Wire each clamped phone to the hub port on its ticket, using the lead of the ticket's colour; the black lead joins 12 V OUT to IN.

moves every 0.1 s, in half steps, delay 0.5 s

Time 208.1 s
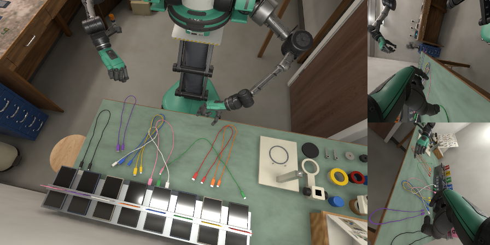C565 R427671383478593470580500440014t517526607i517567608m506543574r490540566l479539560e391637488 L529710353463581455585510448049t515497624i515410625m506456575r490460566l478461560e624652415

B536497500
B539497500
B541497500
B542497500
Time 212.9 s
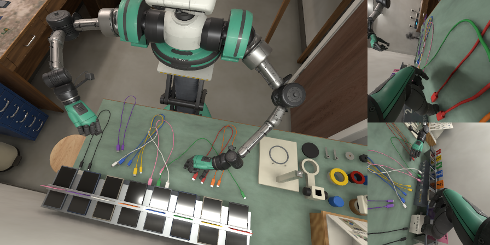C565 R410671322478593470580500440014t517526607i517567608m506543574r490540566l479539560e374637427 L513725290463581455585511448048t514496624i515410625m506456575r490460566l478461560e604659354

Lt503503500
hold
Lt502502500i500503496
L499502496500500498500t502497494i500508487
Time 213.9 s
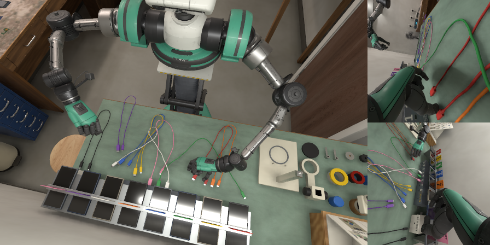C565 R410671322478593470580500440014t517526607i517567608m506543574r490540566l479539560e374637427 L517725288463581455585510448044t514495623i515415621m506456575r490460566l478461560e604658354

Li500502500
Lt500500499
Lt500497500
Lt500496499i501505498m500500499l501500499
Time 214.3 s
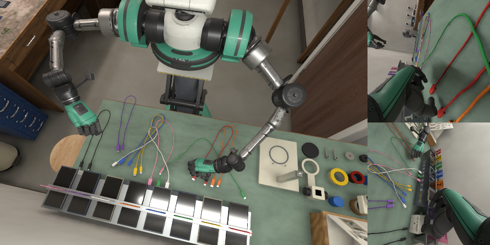C565 R410671322478593470580500440014t517526607i517567608m506543574r490540566l479539560e374637427 L516725287467582453586505448023t516481607i517429608m506456575r490460566l478461560e603658352

Lt500499500i500500499m499500500l501500500
Lt500497499i500503499m500500499
L500502500t500500501i499497501m500500501
L500506500
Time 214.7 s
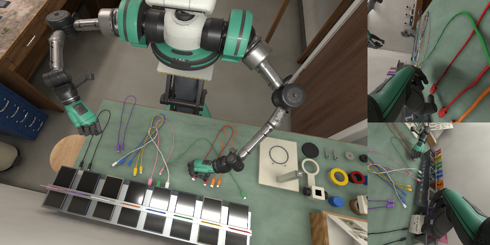C565 R410671322478593470580500440014t517526607i517567608m506543574r490540566l479539560e374637427 L515725286468582453586504448018t517477607i517432608m506456575r490460566l478461560e603657352

L500510500
L500516502
L500520502m500500499
L500518500
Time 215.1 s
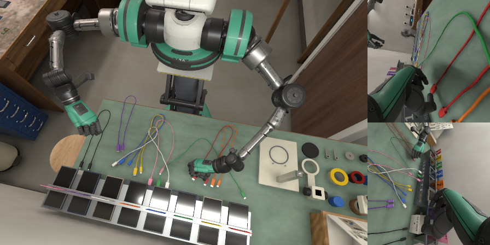C565 R410671322478593470580500440014t517526607i517567608m506543574r490540566l479539560e374637427 L515725286468582453586504449013t517473606i518435607m506456574r490460566l479461559e603657352

L500512498
L500510500t501500500
hold
Lt502501501
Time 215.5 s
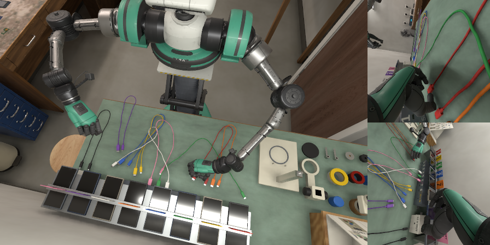C565 R410671322478593470580500440014t517526607i517567608m506543574r490540566l479539560e374637427 L515728287468582453586504448015t517474607i517432608m506456575r490460566l479461560e602658352

Li500501500
Lt502501502
hold
Lt502499501i500503500
L500506500t502496501i501505500
L500504502
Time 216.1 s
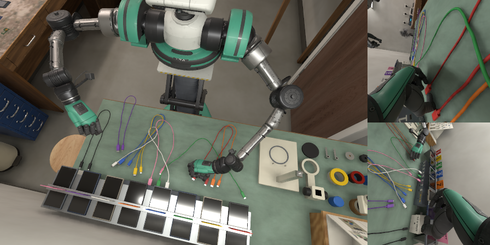C565 R410671322478593470580500440014t517526607i517567608m506543574r490540566l479539560e374637427 L516729286468582452586503449014t516473605i517432607m506456574r490460566l479461560e601659352

Li500505501
L498506502i500505500
Lt501498500i500505500
Lt501497500i501505500
Lt501497500i501505500
Lt501499499i500502499
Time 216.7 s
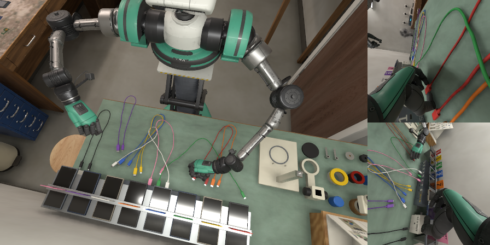C565 R410671322478593470580500440014t517526607i517567608m506543574r490540566l479539560e374637427 L516729286468582452586503449009t516471606i518436607m506456574r490460566l479461560e602659352

Lt501495498i501506497m500500498r500499498l500500498
Lt502491496i502509495m500500497r500500497
Lt502490496i502510495m500500497l501500497
Lt502489495i502512494m500500497r500500497
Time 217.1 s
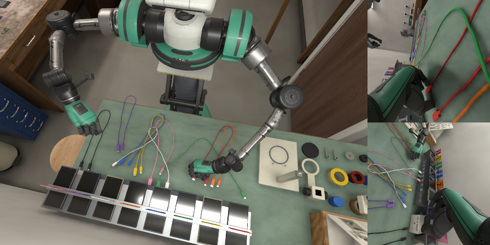C565 R410671322478593470580500440014t517526607i517567608m506543574r490540566l479539560e374637427 L515729287468582452586504449005t517469606i518440608m506457574r490460566l479461560e601659352

Lm500500497r500500497l501499497
L500496500m500500497
L500482500m500500497r500500497l500500498
L496464499500498498500t501491496i502511495m500500497l500500498
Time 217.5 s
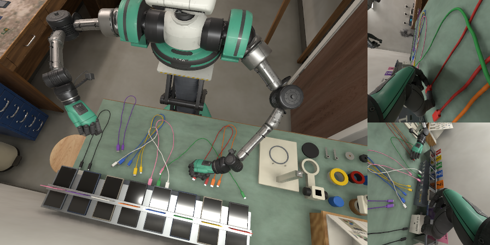C565 R410671322478593470580500440014t517526607i517567608m506543574r490540566l479539560e374637427 L515729286468582452586504449004t517468606i518440607m506456572r490460564l479461558e601659352

L492452500502494498500t500495497i501507496m500500497r500499497l500500498
L473450498503490497500t499496498i501506497m500500497l500499498e497470484
L452456496505486495500m500499498r500499498
L435468494507482492500m500499498r500499499l500499499
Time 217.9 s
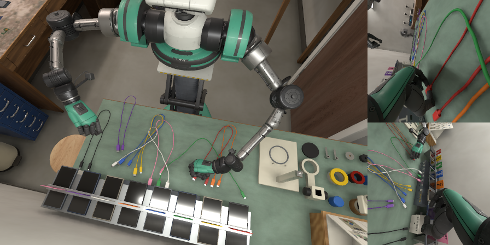C565 R410671322478593470580500440014t517526607i517567608m506543574r490540566l479539560e374637427 L515729287468582453586504448004t518467606i518441608m506456568r490460561l479460555e602659352

L430480491508480492500r500499499l500499499
L437492485507482494500t500495497r500499499
L452506478505484495500r500499499l500499499
L470518474503488497500t500494497i501508496r499498499
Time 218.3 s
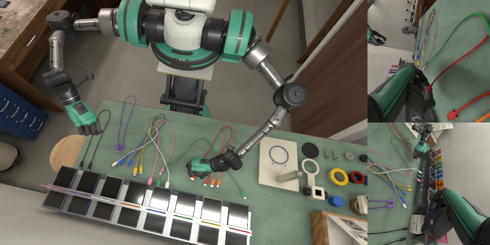C565 R410671322478593470580500440014t517526607i517567608m506543574r490540566l479539560e374637427 L513720286471583452588503452004t518467607i518441608m506456565r490459558l479460552e602655351

L481524471502494498500t501493496i502509495
L490524475502498500500t500494497i501508496
L494518483t500496498i501506497
hold
